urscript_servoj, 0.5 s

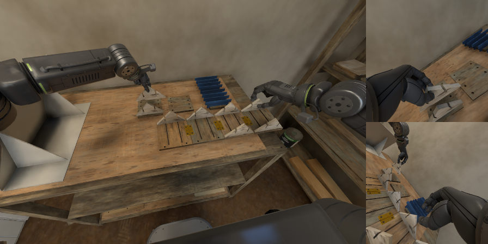R joints 120 107 -114 130 87 -37 -1, 437 -340 200, 38 17 -91, 82 38 42, 17, tips 13 25 104, 20 54 105, 6 54 105, -8 34 55, -18 33 50. L joints 102 23 -106 81 72 -55 71, 644 39 160, 0 -17 -98, -100 1 0, 7, tips 12 -29 104, 21 -48 105, 5 -49 105, -8 -34 50, -18 -34 45. Torso joints 720. Base. Head -11 50. Camera 129 -16 526, 63 -12 -77, -19 -98 0
servoj([2.0953, 1.8716, -1.9930, 2.2731, 1.5164, -0.6525, -0.0125]) # right
rq_move(201) # right
set_thumb([0.013, 0.025, 0.104]) # right
set_index([0.020, 0.054, 0.105]) # right
set_middle([0.006, 0.054, 0.105]) # right
set_ring([-0.008, 0.034, 0.055]) # right
set_little([-0.018, 0.033, 0.050]) # right
servoj([1.7800, 0.4063, -1.8506, 1.4214, 1.2590, -0.9527, 1.2327]) # left
rq_move(234) # left
set_thumb([0.012, -0.029, 0.104]) # left
set_index([0.021, -0.048, 0.105]) # left
set_middle([0.005, -0.049, 0.105]) # left
set_ring([-0.008, -0.034, 0.050]) # left
set_little([-0.018, -0.034, 0.045]) # left
set_torso([0.720])
set_base([0.000, 0.000, 0.0000])
set_head([-0.1924, 0.8724])

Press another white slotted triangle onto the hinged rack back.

servoj([2.0950, 1.8706, -1.9936, 2.2731, 1.5144, -0.6518, -0.0106]) # right
rq_move(202) # right
set_thumb([0.013, 0.024, 0.104]) # right
set_middle([0.005, 0.053, 0.105]) # right
set_little([-0.017, 0.032, 0.050]) # right
servoj([1.8556, 0.2575, -1.8434, 1.6853, 1.1646, -1.1236, 1.6364]) # left
rq_move(255) # left
set_thumb([0.014, -0.040, 0.101]) # left
set_index([0.019, -0.042, 0.103]) # left
set_middle([0.004, -0.044, 0.103]) # left
set_ring([-0.008, -0.035, 0.048]) # left
set_little([-0.018, -0.035, 0.044]) # left
set_base([0.000, 0.000, -0.0003])
